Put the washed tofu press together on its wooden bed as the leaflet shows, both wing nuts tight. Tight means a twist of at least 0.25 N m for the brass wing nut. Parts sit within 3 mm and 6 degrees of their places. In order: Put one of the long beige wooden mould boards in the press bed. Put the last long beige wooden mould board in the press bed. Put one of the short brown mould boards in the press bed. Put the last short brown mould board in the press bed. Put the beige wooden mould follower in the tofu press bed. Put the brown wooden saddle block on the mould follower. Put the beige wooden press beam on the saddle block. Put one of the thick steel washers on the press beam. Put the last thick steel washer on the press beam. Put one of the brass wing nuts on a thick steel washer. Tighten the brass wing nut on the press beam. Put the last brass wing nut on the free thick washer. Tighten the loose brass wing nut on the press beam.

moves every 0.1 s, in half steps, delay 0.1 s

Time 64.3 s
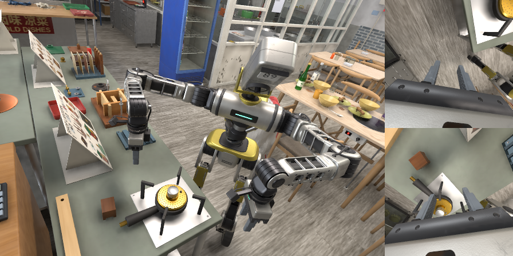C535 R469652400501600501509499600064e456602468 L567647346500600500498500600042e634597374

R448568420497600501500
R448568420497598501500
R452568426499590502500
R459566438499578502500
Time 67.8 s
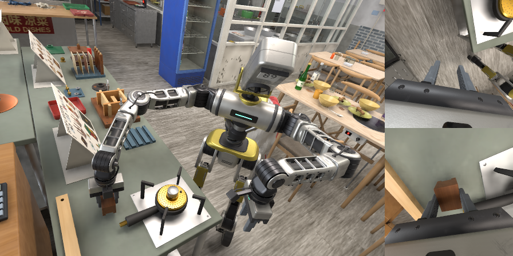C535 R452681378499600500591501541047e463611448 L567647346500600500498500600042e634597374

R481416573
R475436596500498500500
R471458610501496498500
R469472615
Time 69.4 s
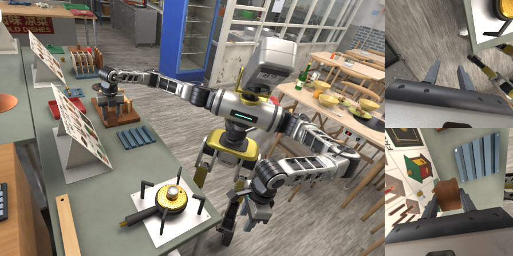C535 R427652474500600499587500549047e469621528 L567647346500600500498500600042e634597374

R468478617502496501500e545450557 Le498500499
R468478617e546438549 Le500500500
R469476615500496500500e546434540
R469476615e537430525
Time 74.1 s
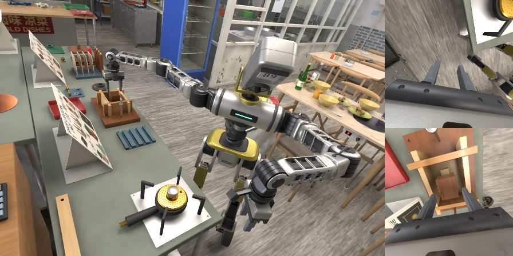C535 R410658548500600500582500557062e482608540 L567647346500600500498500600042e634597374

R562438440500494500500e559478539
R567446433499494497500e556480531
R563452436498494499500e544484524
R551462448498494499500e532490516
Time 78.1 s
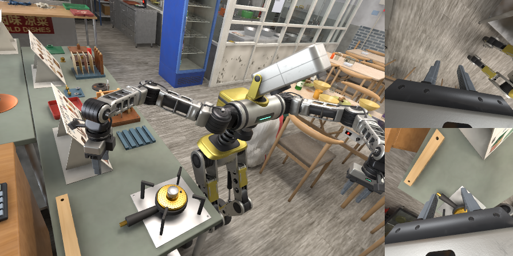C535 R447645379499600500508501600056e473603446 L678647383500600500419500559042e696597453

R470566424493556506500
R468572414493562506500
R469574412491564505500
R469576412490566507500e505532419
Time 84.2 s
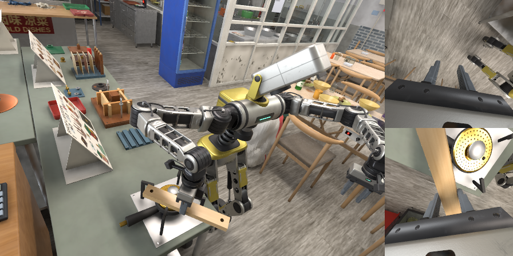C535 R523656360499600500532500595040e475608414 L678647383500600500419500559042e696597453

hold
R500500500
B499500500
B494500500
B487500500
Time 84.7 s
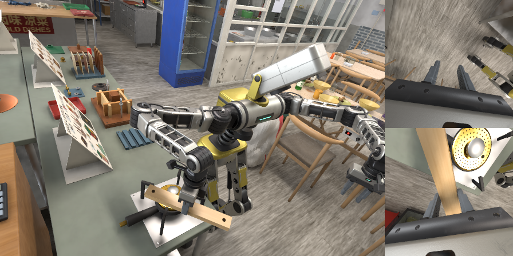C535 R523656361499600500532500595040e474608414 L678647384500600500419500559042e696597454

B480500500
B474500500
B467500501
B461500501
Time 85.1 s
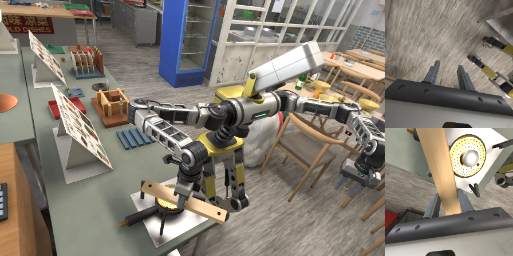C535 R518656368499600500532500595040e468608423 L672647391500600500419500559042e689597463

B455500501
B450500500
B445500501
B441500501
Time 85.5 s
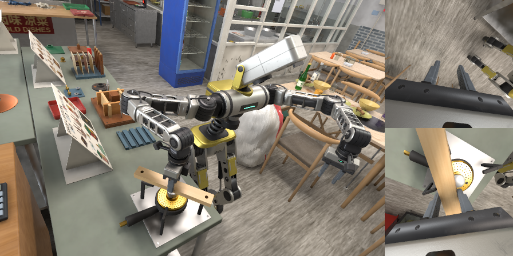C535 R506656385499600500532500595040e456608441 L661647409500600500419500559042e677597481

B437500501
B434500501
B432500501
B430500501
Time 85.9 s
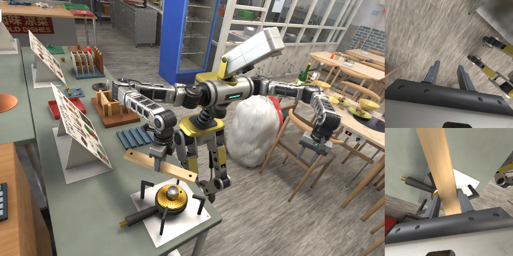C535 R493656405499600500531500595040e445608458 L648647429500600500419500558042e666597499

B429500501
B428500501
B429500501
B430500501
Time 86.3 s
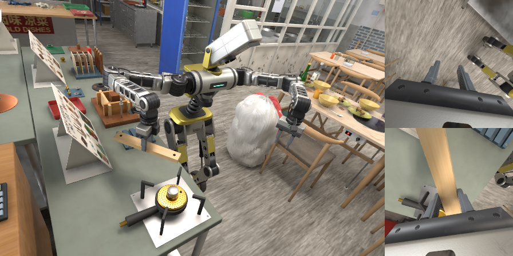C535 R474656434499600500531500595040e423608490 L628647459500600500419500558042e644597532

B432500501
B434500501
B437500501
B441500501
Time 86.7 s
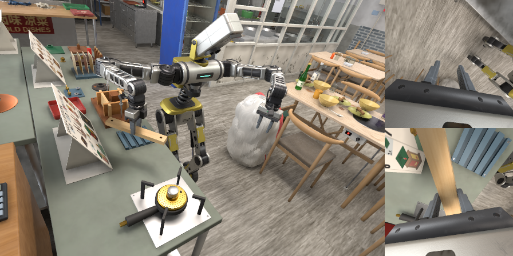C535 R457656459499600500531500595040e407608514 L612647484500600500418500558042e627597557

B445500501
B450500501
B455500500
B460500500
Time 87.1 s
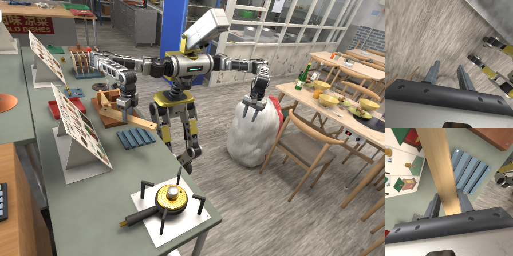C535 R444656478499600500530500595040e394608532 L599647504500600499418500558042e615597575

B466500501
B473500501
B480500500
B487500500
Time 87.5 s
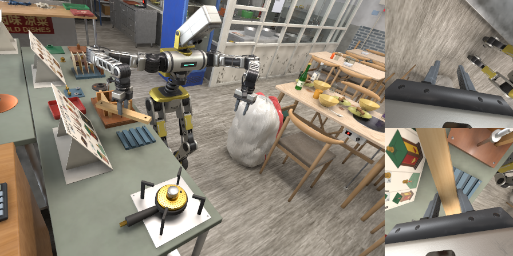C535 R436656490499600500530500595040e387608543 L591647515500600499418501558042e608597586

hold
B499500497
B499500490
B497500480
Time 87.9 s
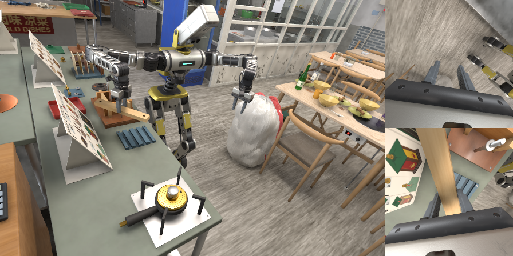C535 R434656492499600500531500595040e385608545 L589647516500600500419500558042e606597586

L497498501 B496500471
R497500501 B495500462
B494500454
L498500499 B493500446
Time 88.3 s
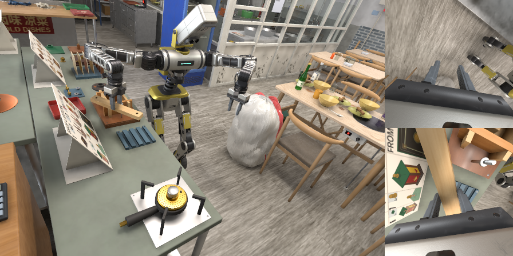C535 R422656500499600500540500592040e378608560 L579647509500600500425500566042e602597575

R499498502 B492500440
L498500499 B491500434
B491501429
B491501425
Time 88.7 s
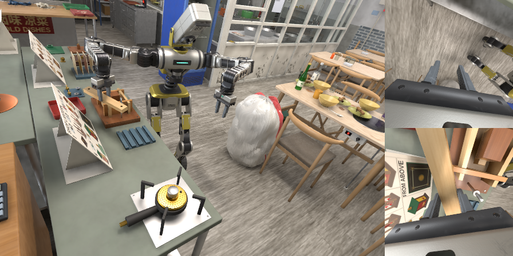C535 R401656519499600500557500582040e369608588 L556647498500600500438500579042e591597558

R499500502 L500500500 B491501422
B490501420
B490501419
R500498500 B490500420
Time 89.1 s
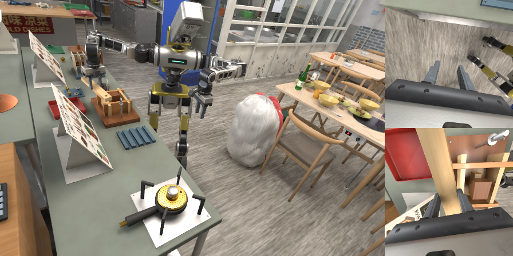C535 R380656548500600500575500566040e366608623 L526647490500600500459500591042e574597540

B490500422
B490501425
B491501428
B492501433
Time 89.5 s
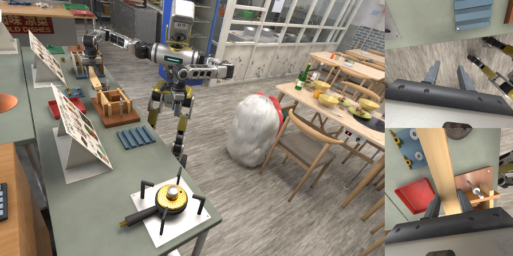C535 R367656581500600500588500547040e370608656 L495647490500600500482500598042e554597527

B493500439
B493500445
B494500453
R501498498 L503500499 B495500461
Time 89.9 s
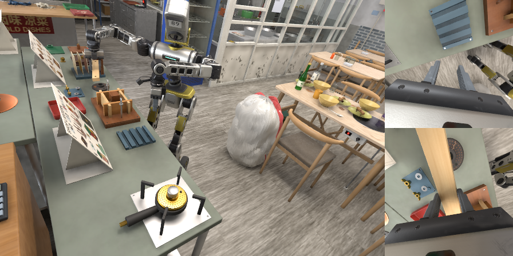C535 R363656607500600500595500530040e379608679 L472647495500600500500500600042e538597521

B496500469
B497500478
R501500498 L502500501 B499500488
hold
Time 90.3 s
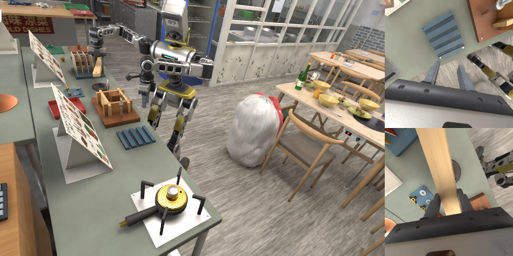C535 R362656620500600500598500522040e383608688 L462647499500600500508500600042e531597519

hold
hold
hold
hold
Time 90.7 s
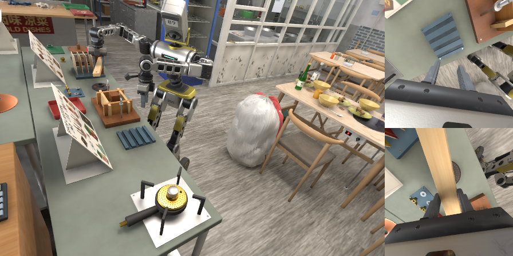C535 R362656619500600501598500522040e383608688 L462647499500600500509500600042e531597519

R511482485500498500500
R524466465499494502500
R542466435499490502500
R557476411499486502500
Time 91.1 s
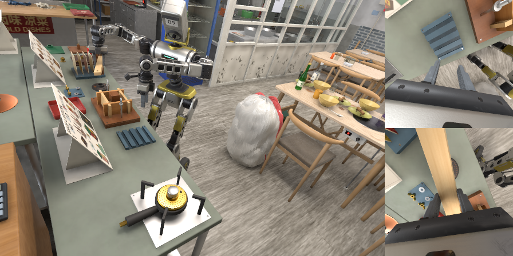C535 R367651612499600500597501526040e378609682 L462647499500600500509500600042e531597519

R565484402497484501500
R568488401497484501500
R567488398497484503500
R567488396497484503500
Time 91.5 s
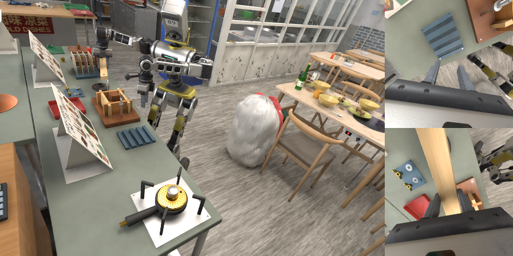C535 R380648593497600499593503536040e368613664 L462647499500600500509500600042e531597519

R567490398499484502500e482512363 Le500500500
R567490398499484502500e494490370
R568490399497484503500e507466381 Le500500500
R568492401497484503500e518458390
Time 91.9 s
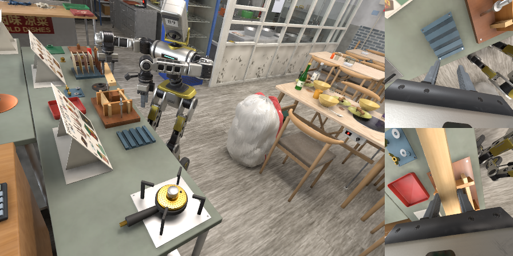C535 R396646567495600498587505548040e364613628 L462647499500600500509500600042e531597519

R561498407497484503500e526456402
R553506419497486501500e527472420
R534522447497492501500e517498451
R515536476e507514479
